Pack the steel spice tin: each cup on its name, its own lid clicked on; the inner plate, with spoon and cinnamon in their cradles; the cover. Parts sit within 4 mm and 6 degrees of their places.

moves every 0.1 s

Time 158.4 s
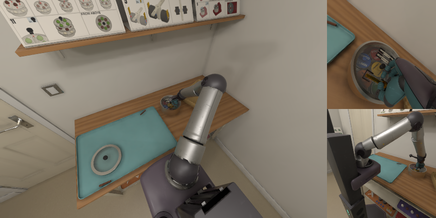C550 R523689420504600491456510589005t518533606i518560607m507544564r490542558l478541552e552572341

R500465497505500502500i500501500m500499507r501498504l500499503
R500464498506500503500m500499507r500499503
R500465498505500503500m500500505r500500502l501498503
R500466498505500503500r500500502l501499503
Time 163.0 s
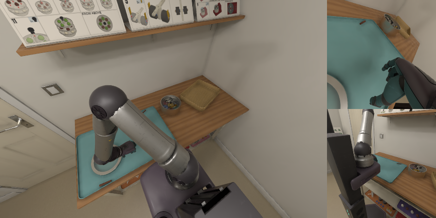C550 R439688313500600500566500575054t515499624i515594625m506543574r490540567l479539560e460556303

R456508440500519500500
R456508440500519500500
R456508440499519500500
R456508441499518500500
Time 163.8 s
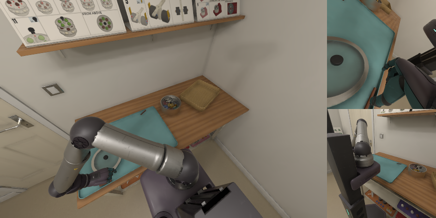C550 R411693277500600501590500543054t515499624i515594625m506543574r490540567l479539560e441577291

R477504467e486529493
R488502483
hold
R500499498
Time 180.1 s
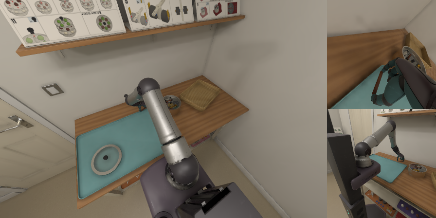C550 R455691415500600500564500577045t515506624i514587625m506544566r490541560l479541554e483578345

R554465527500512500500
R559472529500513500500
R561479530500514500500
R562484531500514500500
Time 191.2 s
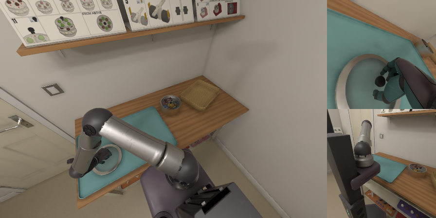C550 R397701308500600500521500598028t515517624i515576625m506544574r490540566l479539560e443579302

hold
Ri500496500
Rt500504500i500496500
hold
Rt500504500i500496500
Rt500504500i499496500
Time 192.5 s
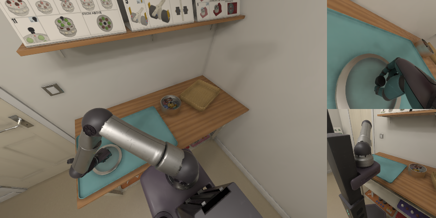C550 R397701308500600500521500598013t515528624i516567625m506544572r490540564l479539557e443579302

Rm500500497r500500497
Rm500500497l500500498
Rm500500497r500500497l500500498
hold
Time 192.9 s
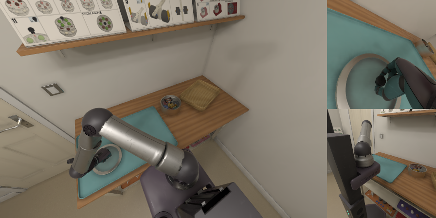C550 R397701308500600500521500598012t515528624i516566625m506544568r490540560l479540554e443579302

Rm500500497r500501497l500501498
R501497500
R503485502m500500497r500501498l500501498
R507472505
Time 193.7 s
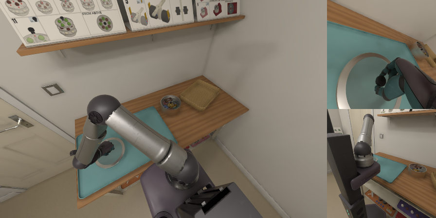C550 R406689317500600500521500598012t515528624i516565625m506545563r490542557l478541551e452568306

R552485552r500501499
R553488552
R554489553
R554489553
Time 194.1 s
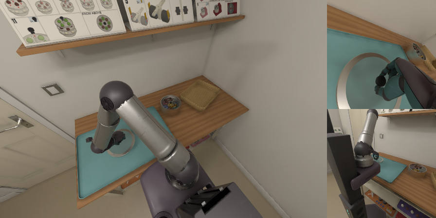C550 R422685333500600500521500598012t515528624i516565625m506545562r490542556l478541551e463559312

R554489553
R553489552
R553489552
R553489552
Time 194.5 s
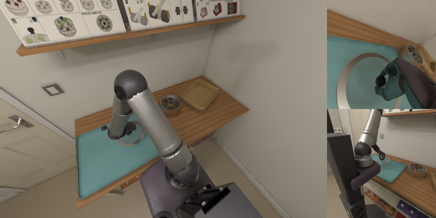C550 R436683348500600500521500598012t515528624i516565625m506545562r490542556l478541551e474553316

R554489553
R554489553
R554489553
R553489553
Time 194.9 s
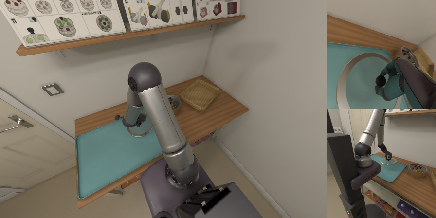C550 R454679366500600500521500598012t515528624i516565625m506545562r490542556l478541551e485549320

R554489553
R553489553
R553490553
R554491553
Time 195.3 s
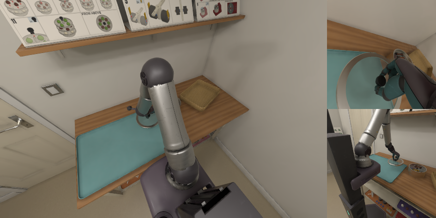C550 R470677383500600500521500598012t515528624i516565625m506545562r490542556l478541551e494547323

R554493553
R554494553t503516495
R554496553
R554497553
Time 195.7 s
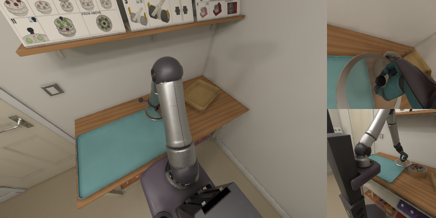C550 R487675399500600499521501598012t516529624i516566625m506545562r490542556l478541551e501548327

R553498553
R553498553
R553498553
R553498552t500516496
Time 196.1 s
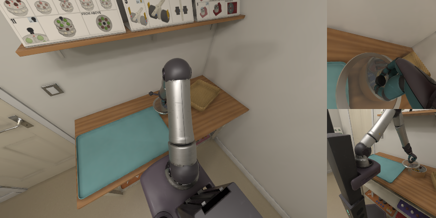C550 R503675416500600499521501598012t517529624i516566625m506545562r490542556l478541551e510553334

R549498549
R543498542
R530498529
hold
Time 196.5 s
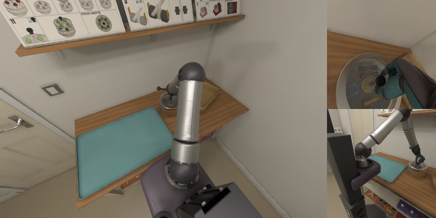C550 R515675428500600500521501598012t516528624i516565625m506545562r490542556l478541551e525560340

hold
hold
hold
hold
hold
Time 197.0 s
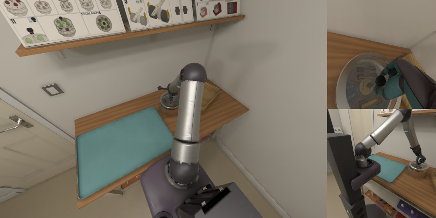C550 R517675429500600500521500598012t516528624i516565625m506545562r490542556l478541551e527560341

hold
R498499498
hold
hold
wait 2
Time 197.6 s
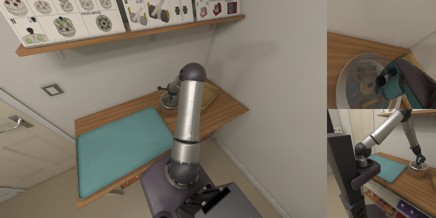C550 R516675429500600500521500598012t516528624i516565625m506545562r490542556l478541551e526560341

R500508498
R499517497
R499523497
R500523498e480513511
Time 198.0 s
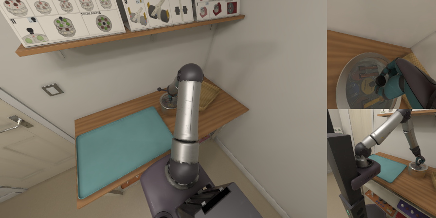C550 R516679429500600500521500598012t516528624i516565625m506545562r490542556l478541551e524562343

R500519499e482511510
R500516499
R500510499
hold
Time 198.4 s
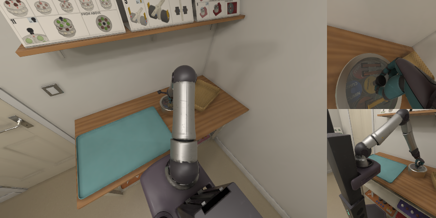C550 R516685429500600500521500598011t515529624i516565625m506545562r490542556l478541551e519565345

hold
R500501498
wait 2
R500499499t501512497i501489497
R500496499t500504499i500496499
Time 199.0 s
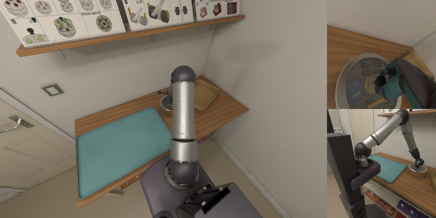C550 R516685429500600500521500598011t515529624i515565625m506545562r490542556l478541551e519565346

Rt500499500i500501500
Rt500497500i500503500
R501496499t500495500i500505500
Rt500483500i500516500m500499505r500500503l500499502
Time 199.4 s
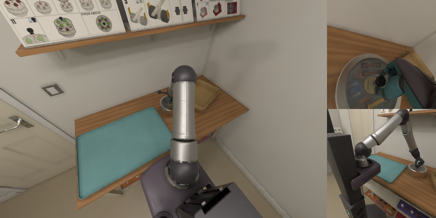C550 R516685429500600500521500598017t515526624i515569625m506545562r490542556l478541551e519565345

Ri500516500m500499506r500499504l501498505
Rt500490500i500509500m500500506r500498507l500499504
Ri500501500m500500506r500500504
Rm500500506r500501503l500500502
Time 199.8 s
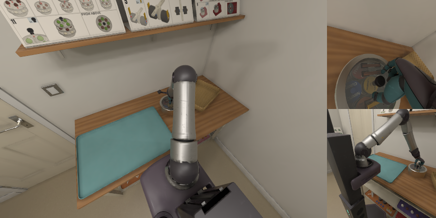C550 R516684429500600500521500598037t515512624i515583625m506544568r490541562l478540555e520565345

R500498499r500500502
R500489498r500500502
R500478498m500500501l500500502
R500466498r500500501
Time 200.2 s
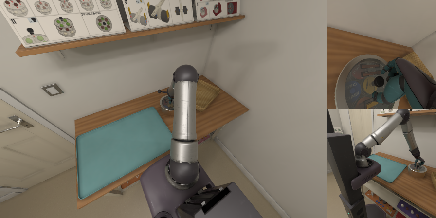C550 R516682429500600500521500598036t515512624i515581625m506544574r490541564l478540557e521563344

R500459497r500499501
R500451490l501500501
R500446479r500499501
R500450463
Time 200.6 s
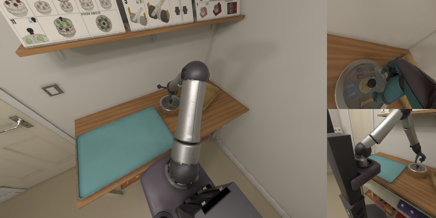C550 R516668427500600500521500598036t515512624i515581625m506544574r490540565l479540559e528556336

R501458450l500499501e499459452
R501470446
R500478450
R500487465
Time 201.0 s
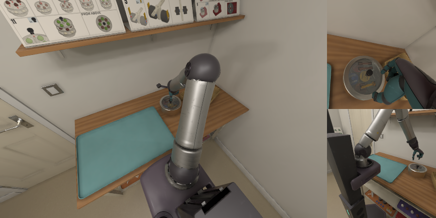C550 R516657412500600501521500598036t515512624i515581625m506544574r490540566l478539560e527544322

R501493480
hold
hold
hold
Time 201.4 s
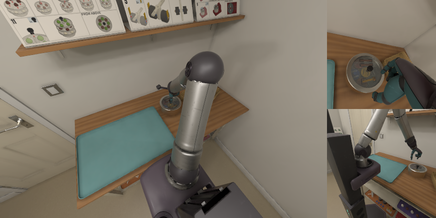C550 R516655408500600500521500598036t515512624i515581625m506544574r490540566l478539560e527541318

hold
hold
hold
hold
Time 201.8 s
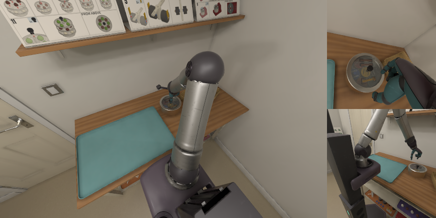C550 R516655407500600500521500598036t515512624i515581625m506544574r490540566l478539560e527541318

hold
hold
hold
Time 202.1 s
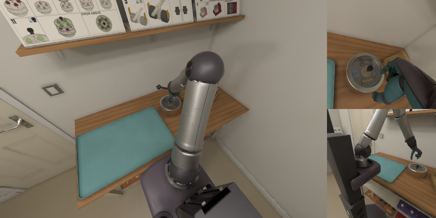C550 R516655407500600500521500598036t515512624i515581625m506544574r490540566l478539560e527541318

hold
hold
hold
hold
R501499499
done
